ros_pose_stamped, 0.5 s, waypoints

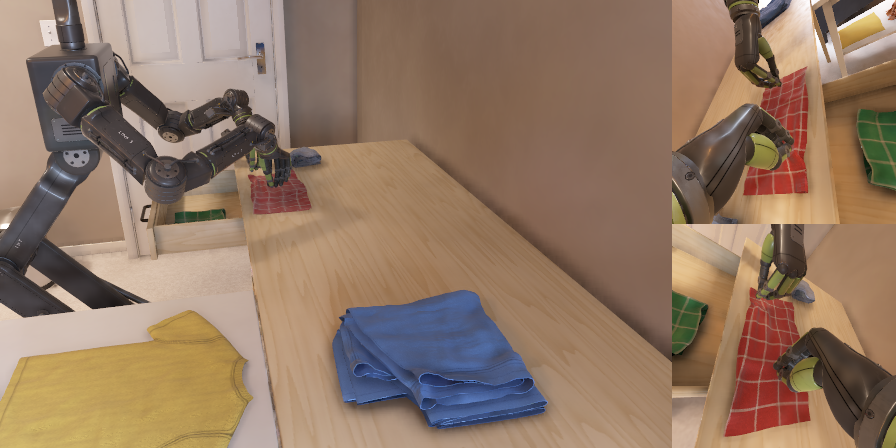R 513 -116 843, 1 5 -100, 41 91 5, 0, tips 13 44 122, 23 51 126, 3 51 126, -12 51 122, -28 53 109. L 473 53 842, 0 -4 -100, -41 91 -4, 0, tips 14 -44 121, 22 -53 126, 3 -49 126, -12 -51 121, -27 -53 109. Base. Camera 364 -1709 1423, 19 89 -41, 98 -22 -2
right_pose: {position: {x: 0.5133, y: -0.1159, z: 0.8426}, orientation: {x: 0.210, y: 0.977, z: 0.024, w: 0.001}}
right_gripper: {position: 0.0000}
right_thumb: {thumb_x: 0.0134, thumb_y: 0.0444, thumb_z: 0.1225}
right_index: {index_x: 0.0230, index_y: 0.0513, index_z: 0.1260}
right_middle: {middle_x: 0.0035, middle_y: 0.0510, middle_z: 0.1259}
right_ring: {ring_x: -0.0123, ring_y: 0.0511, ring_z: 0.1220}
right_little: {little_x: -0.0276, little_y: 0.0529, little_z: 0.1091}
left_pose: {position: {x: 0.4727, y: 0.0526, z: 0.8417}, orientation: {x: 0.207, y: -0.978, z: 0.020, w: 0.004}}
left_gripper: {position: 0.0000}
left_thumb: {thumb_x: 0.0144, thumb_y: -0.0440, thumb_z: 0.1214}
left_index: {index_x: 0.0221, index_y: -0.0532, index_z: 0.1259}
left_middle: {middle_x: 0.0033, middle_y: -0.0492, middle_z: 0.1256}
left_ring: {ring_x: -0.0121, ring_y: -0.0508, ring_z: 0.1213}
left_little: {little_x: -0.0271, little_y: -0.0530, little_z: 0.1091}
base: {forward: 0.0000, left: 0.0000, turn_left: 0.000}

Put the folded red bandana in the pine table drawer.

right_pose: {position: {x: 0.5355, y: -0.1016, z: 0.8416}, orientation: {x: 0.166, y: 0.986, z: 0.017, w: 0.001}}
right_gripper: {position: 0.0372}
right_thumb: {thumb_x: 0.0139, thumb_y: 0.0177, thumb_z: 0.1242}
right_index: {index_x: 0.0242, index_y: 0.0741, index_z: 0.1271}
right_middle: {middle_x: 0.0029, middle_y: 0.0731, middle_z: 0.1275}
right_ring: {ring_x: -0.0126, ring_y: 0.0725, ring_z: 0.1220}
right_little: {little_x: -0.0282, little_y: 0.0755, little_z: 0.1096}
left_pose: {position: {x: 0.4734, y: 0.0329, z: 0.8416}, orientation: {x: 0.165, y: -0.986, z: 0.015, w: 0.005}}
left_gripper: {position: 0.0379}
left_thumb: {thumb_x: 0.0143, thumb_y: -0.0172, thumb_z: 0.1235}
left_index: {index_x: 0.0218, index_y: -0.0742, index_z: 0.1266}
left_middle: {middle_x: 0.0028, middle_y: -0.0724, middle_z: 0.1269}
left_ring: {ring_x: -0.0126, ring_y: -0.0743, ring_z: 0.1222}
left_little: {little_x: -0.0281, little_y: -0.0751, little_z: 0.1097}
base: {forward: -0.0001, left: 0.0000, turn_left: 0.000}
